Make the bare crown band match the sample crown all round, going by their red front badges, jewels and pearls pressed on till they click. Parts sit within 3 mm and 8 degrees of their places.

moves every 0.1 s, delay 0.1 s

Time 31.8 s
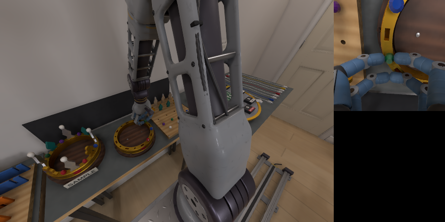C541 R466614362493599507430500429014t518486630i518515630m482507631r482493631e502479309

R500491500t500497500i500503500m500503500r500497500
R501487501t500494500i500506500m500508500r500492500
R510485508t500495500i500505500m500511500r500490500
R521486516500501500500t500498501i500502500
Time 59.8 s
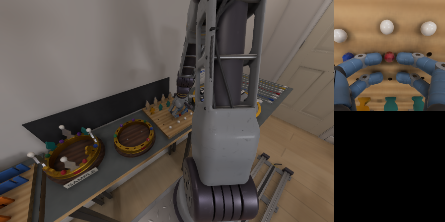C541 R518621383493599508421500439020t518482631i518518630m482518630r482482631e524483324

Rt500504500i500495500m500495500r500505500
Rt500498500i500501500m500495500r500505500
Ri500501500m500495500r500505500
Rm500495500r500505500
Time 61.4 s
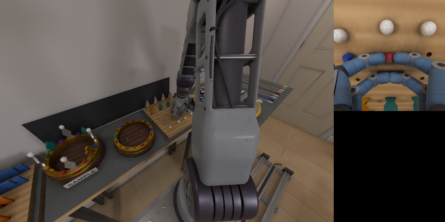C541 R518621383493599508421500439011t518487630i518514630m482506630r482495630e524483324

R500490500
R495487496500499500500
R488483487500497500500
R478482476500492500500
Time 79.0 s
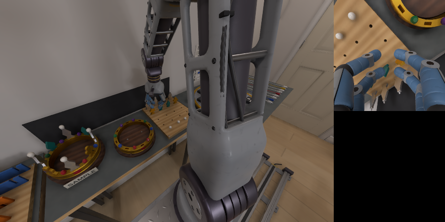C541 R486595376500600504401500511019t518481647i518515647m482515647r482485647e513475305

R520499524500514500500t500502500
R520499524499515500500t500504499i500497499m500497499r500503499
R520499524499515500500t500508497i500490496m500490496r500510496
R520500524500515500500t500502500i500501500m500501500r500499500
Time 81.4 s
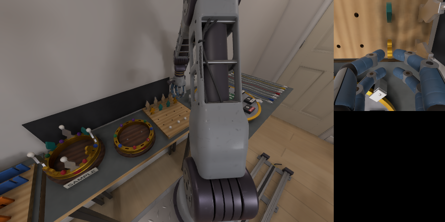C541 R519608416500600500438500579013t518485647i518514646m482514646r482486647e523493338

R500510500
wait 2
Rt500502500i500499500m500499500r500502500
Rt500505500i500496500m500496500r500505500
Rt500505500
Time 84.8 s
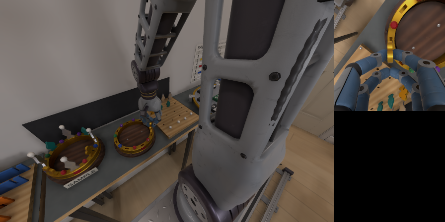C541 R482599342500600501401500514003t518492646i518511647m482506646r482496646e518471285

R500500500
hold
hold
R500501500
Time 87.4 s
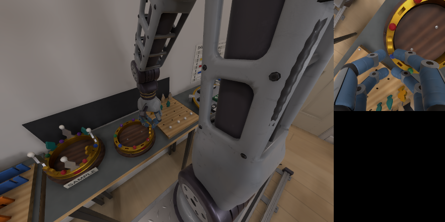C541 R482597344499600500401499516014t518486647i518516647m482512646r482490646e518471286

R521501554500519499500
R522504558500521499500i500498500
R522504557500521500500
R522505557501521500500i500499500
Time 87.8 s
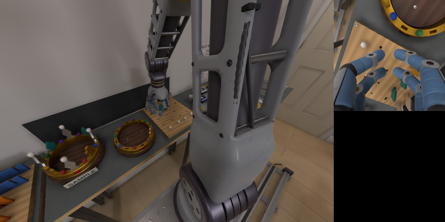C541 R491597366500600499409500541014t518485646i518516647m482514647r482486647e516474299

R522505557501521499500
R522506557501520499500
R522508555501520500500
R518510546501516500500
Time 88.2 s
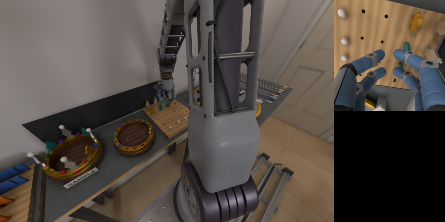C541 R500599390500600499426500567014t518485646i518515647m482514647r482486647e516480318

R513513535500511500500
R507516519
R502519506501502499500
R499517500
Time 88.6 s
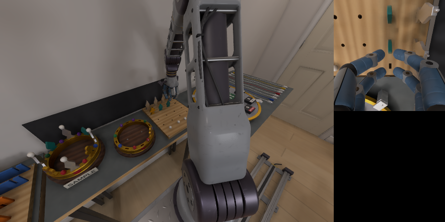C541 R507604406499600499438500579014t518485646i518515647m482514647r482486647e518488331

R499516499
R500512499
R500507500
R500503500
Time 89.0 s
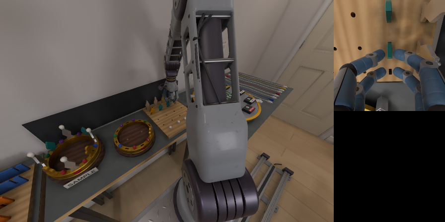C541 R506611406500600500439500579014t518485646i518515647m482514647r482486647e517490334

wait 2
Rt500501500i500498500m500498500r500502500
Rt500505500i500495500m500495500r500505500
Ri500495500
Rt500505500i500495500m500495500r500505500
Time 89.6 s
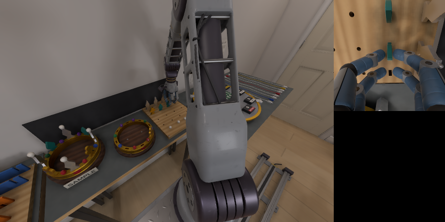C541 R506612406500600500439500579011t518487646i518513647m482513647r482487647e517490334

Ri500499500m500495500r500505500
Rt500499500m500495500r500505500
Rt500504498i500493497m500495498r500505498
Rt500509496i500485494m500489494r500511494
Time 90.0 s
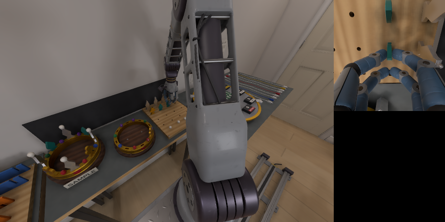C541 R506612406500600500439500579006t518490647i518512647m482507647r482493647e517490334

Rt500514493i500479490m500483490r500517490
Rt500514493m500483490r500517490
Rm500483491r500517491
R500498500t500514494i500480490
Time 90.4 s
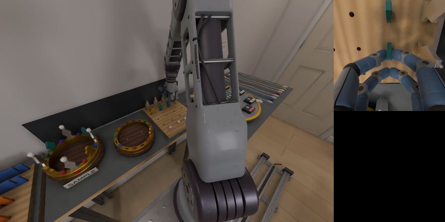C541 R506612406500600500439500579003t518491646i518509646m482505645r482495645e517490334

R500496500
R500491500
R500484500
R497474497
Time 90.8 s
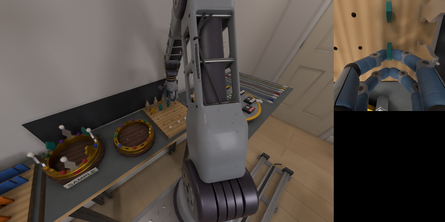C541 R506609406500600500439500579003t518491646i518509646m482505645r482495645e517490333

R492467491500502500500
R479467478500510500500
R468474465500518500500
R460485457499523500500
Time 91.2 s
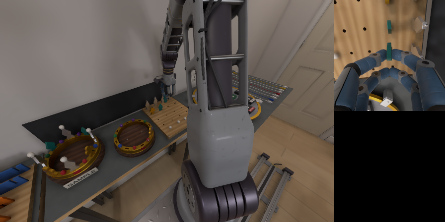C541 R500596399500600500447500585003t518491646i518509646m482505645r482495645e516484324

R458495455499525500500
R457501454500525500500
R458503453500525501500
R458506454499525501500
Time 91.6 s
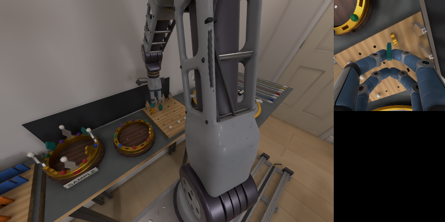C541 R482594379501600501481499598003t518491646i518509646m482505645r482495645e511478310

R461509456499523501500
R470512466500517500500
R480514478500510500500
R490511490499505501500
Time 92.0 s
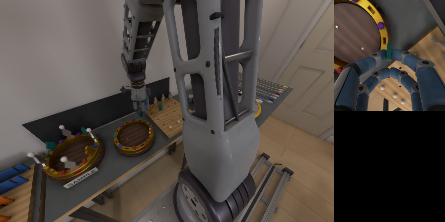C541 R467598363501600501511499599003t518491646i518509646m482505645r482495645e507476302

hold
hold
hold
hold
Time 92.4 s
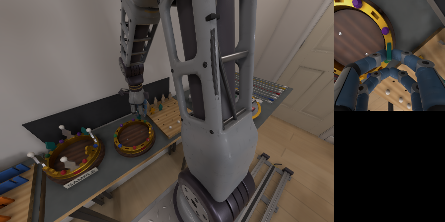C541 R466600361500600500513500599003t518491646i518509646m482505645r482495645e505476303

R500501500501500500500
R501502499
R501503499
R500505500
R500506500
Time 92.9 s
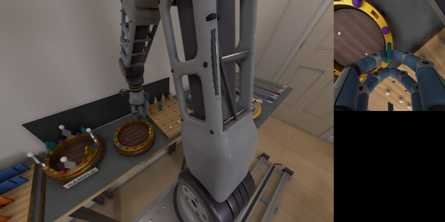C541 R466601361500600501513499599003t518491646i518509646m482505645r482495645e505476303

R500506500
R500506500
R500506500
R500505500
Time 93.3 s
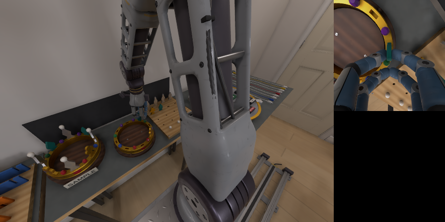C541 R466604361500600501513499599003t518491646i518509646m482505645r482495645e504477304

R500504500
hold
hold
Rt500510496i500486494m500488494r500512494
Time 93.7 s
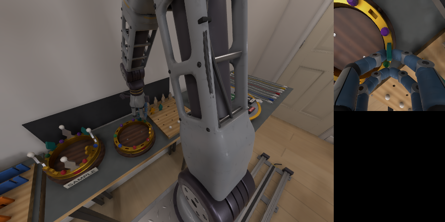C541 R466605361500600501513499599003t518491646i518510646m482505645r482495645e503477305

R500500500t500503499i500496499m500496499r500504499
Rt500499500i500501500m500501500r500499500
R500500500
R500498500t500499499i500500499m500501499r500499499
R500495500t500499500i500500499
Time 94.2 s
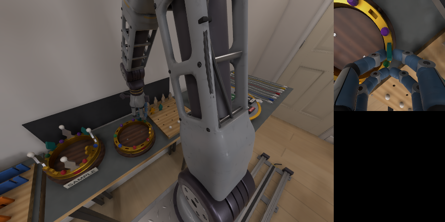C541 R466605361500600501513499599006t518489647i518512647m482507646r482493646e504477305

R500487500t500497500i500503500m500503500r500497500
R502480502500499500500t500496500i500504500m500503500r500497500
R511479514500492500500m500503500r500497500
R521485528500484500500t500499500i500501500m500504501r500496501
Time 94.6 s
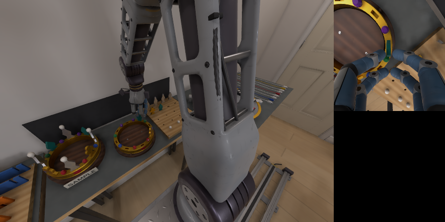C541 R467599362500600501511499599012t518486646i518514647m482509646r482490646e506476302

R531495539500475500500m500504501r500496501
R537503546500469500500
R539508550500467499500
R539511549500467499500m500502500
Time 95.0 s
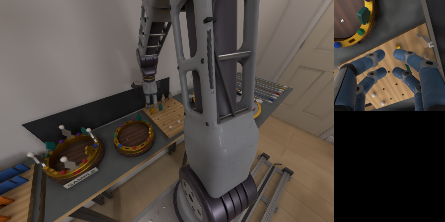C541 R481597380499600500473500596013t518486647i518515647m482513646r482487646e510477309

R533514542500472500500m500501500r500499500
R525516531501479500500
R513518517501489499500
R504519506
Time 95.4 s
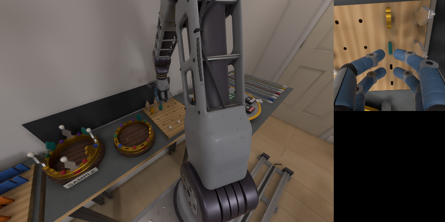C541 R493603396499600500440500580013t518486647i518515647m482514646r482486646e512483323

R500518500
R500516499
R500512499
R500507500
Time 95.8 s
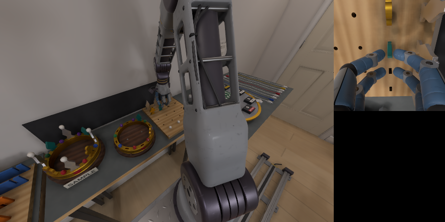C541 R494611396500600500439500579013t518486647i518515647m482514646r482486646e512486327

R500503500
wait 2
Rt500502500i500498500m500499500r500501500
Rt500505500i500495500m500496500r500505500
hold
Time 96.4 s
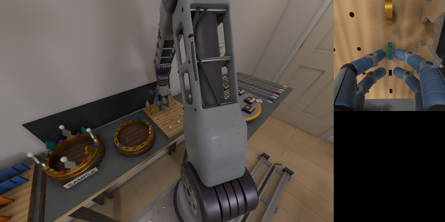C541 R494612396500600500439500579013t518486647i518514647m482514646r482486646e511487328

Rt500505500i500495500m500495500r500505500
Rt500501500i500499500m500495500r500505500
Rm500495500r500505500
R500501500t500499499m500495500r500505500
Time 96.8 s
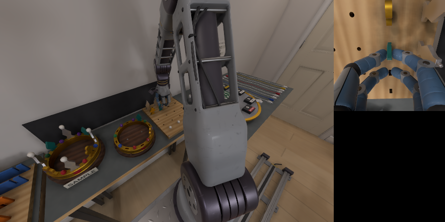C541 R494612396500600500439500579006t518490647i518512647m482509646r482491647e511487328

Rt500504498i500494497m500497498r500503498
Rt500510496i500487494m500490494r500510494
Rt500514494i500480491m500483490r500517490
Rt500514494i500479491m500482491r500518491
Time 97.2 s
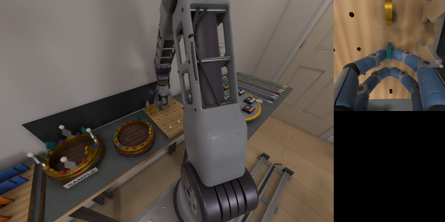C541 R494612396500600500439500579004t518491646i518511646m482506646r482494646e511487328

R500498500i500479490r500517491
R500495500
R500490500
R499485500
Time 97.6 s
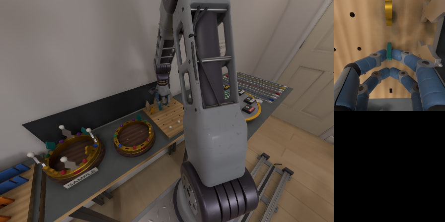C541 R494611396500600500439500579003t518491646i518510647m482505645r482495645e511487328

R498475498
R494465495500499500500
R484460486500494500500
R473461477500490500500
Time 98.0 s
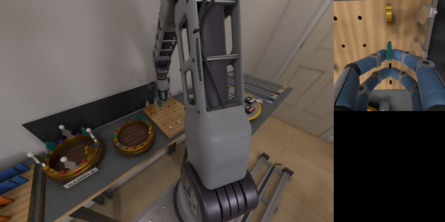C541 R493600395500600500439500579003t518491646i518510647m482505645r482495645e512483322

R463471469499486500500
R457483463499482500500
R454492460500481500500
R454495460500481500500
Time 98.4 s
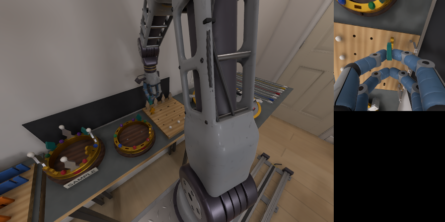C541 R478588382500600500424500565003t518491646i518510647m482505645r482495645e510477309

R453498461499481500500
R453498460499481501500
R453500460499481501500
R454504460499481501500
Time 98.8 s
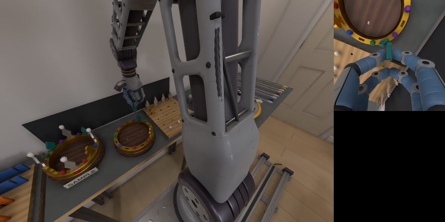C541 R458586365500600500409500541003t518491646i518510647m482505645r482495645e505476300

R458515464500482500500
R464526469500485500500
R477531480499492501500
R490528491
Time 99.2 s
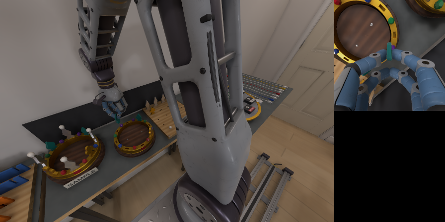C541 R439592350501600501401501515003t518491646i518510647m482505645r482495645e497477298

R498517498
R500506499500500500500
hold
R500500500
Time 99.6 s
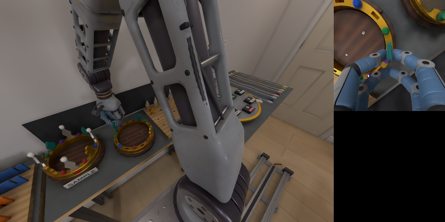C541 R437600347500600500401500513003t518491646i518510647m482505645r482495645e492479300

hold
R500501501
R500502502
R500504501
R500505500
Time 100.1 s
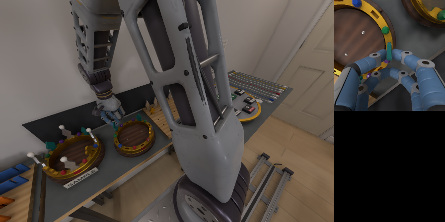C541 R437601348500600500401500513003t518491646i518510647m482505645r482495645e492479300

R500506500
R500506500
R500506500
R500505500
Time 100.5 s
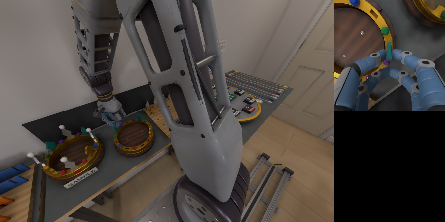C541 R437603348500600500401500513003t518491646i518510647m482505645r482495645e491480301

R500505500
R500504500
hold
hold
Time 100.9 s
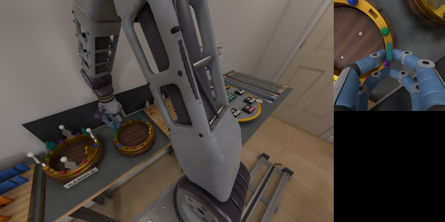C541 R437605348500600500401500513003t518491646i518510646m482505645r482495645e490481302

Rt500510496i500486494m500488494r500512494
R500500500t500503499i500496499m500496499r500504499
R500500500500500499500t500499500i500501500m500501500r500499500
R500500500
R500499500t500499499m500501499r500499499
R500495500t500499500i500501500
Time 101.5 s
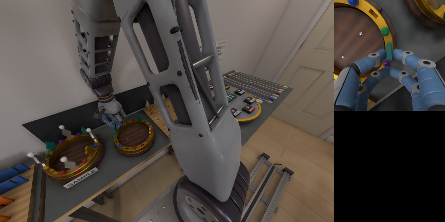C541 R437605348501600500401501513006t518490647i518512647m482507646r482493646e490481302

R500487500t500497500i500503500m500503500r500497500
R501479502t500496500i500504499m500503500r500497500
R510478509500503500500t500497500i500503500m500504501r500496501
R519482517500508500500t500499500i500501500m500504501r500496501
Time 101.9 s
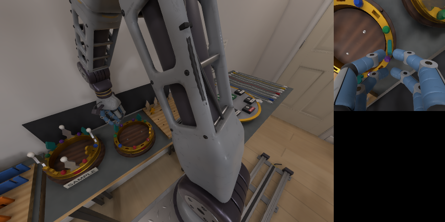C541 R437598348501600500401501514012t518486646i518514646m482510645r482490645e492479300

R530489527500515500500m500504501r500496501
R538495534500520500500
R542499537500522500500
R542501537500522500500
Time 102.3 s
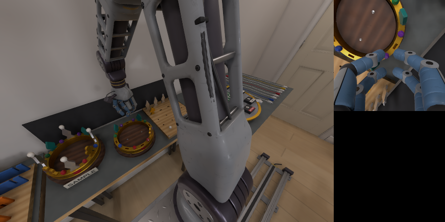C541 R451594360500600499407501537013t518486646i518515647m482514646r482487646e499477302

R541502537501522500500m500501500r500499500
R541503536501522500500
R541506536501522500500
R539510534500520500500
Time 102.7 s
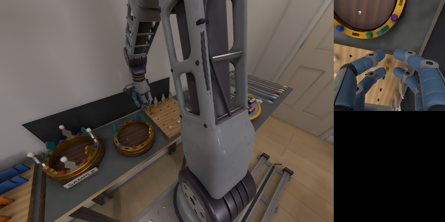C541 R469595376499600500424500566013t518486646i518515647m482514646r482486647e505478308

R530516526500515499500
R520521517501509499500
R509522509
R503520502
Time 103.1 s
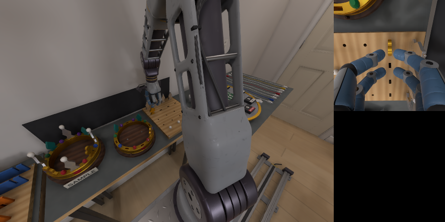C541 R481603386500600500439500579013t518486646i518515647m482515646r482486647e508482317

R500518500500500500500
R500515500
R500512500
R500507500
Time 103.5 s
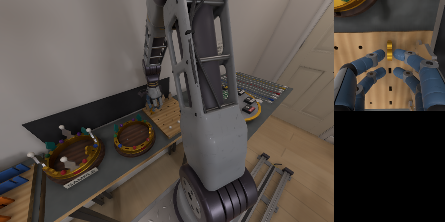C541 R481610387500600500439500579013t518486646i518515647m482515646r482486647e506484322

hold
R500501499
hold
hold
Rt500501500i500498500m500499500r500502500
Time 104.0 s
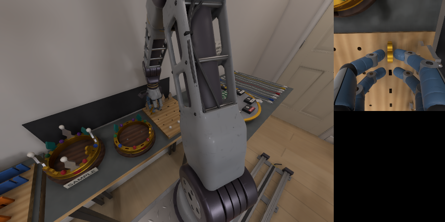C541 R481611386500600500439500579013t518486646i518515647m482515646r482486647e506485323

Rt500505500i500495500m500495500r500505500
Ri500495500
Rt500505500i500495500m500495500r500505500
Rt500501500i500499500m500495500r500505500
Rt500499500m500495500r500505500
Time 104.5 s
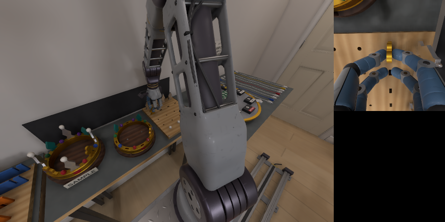C541 R481611386500600500439500579006t518490647i518511647m482510647r482491647e506485323

Rm500495500r500505500
Rt500506498i500491497m500494497r500506497
Rt500512495i500484493m500488493r500513493
Rt500516493i500478489m500482489r500518489
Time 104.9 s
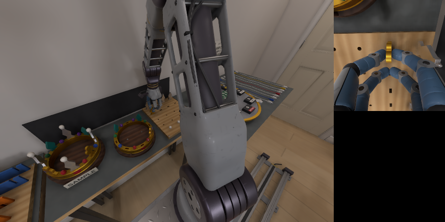C541 R481611386500600500439500579005t518490647i518510647m482506647r482494647e506485323

hold
R500499500m500483491
R500496500
R500490501
R500484500
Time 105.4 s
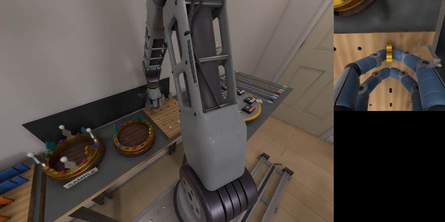C541 R481611386500600500439500579003t518491646i518510647m482506645r482495645e506485322

R498476495500501500500
R495470487500502500500
R491471471500508500500
R486477455500515500500
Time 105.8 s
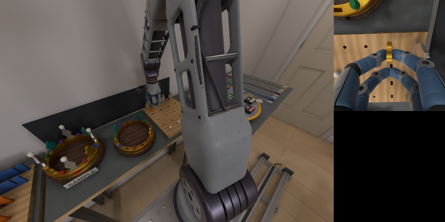C541 R480601384500600500440500580003t518491646i518510647m482506645r482495645e508481316

R483487445500519500500
R482496442499520500500
R482501442499520500500
R482502442499520500500
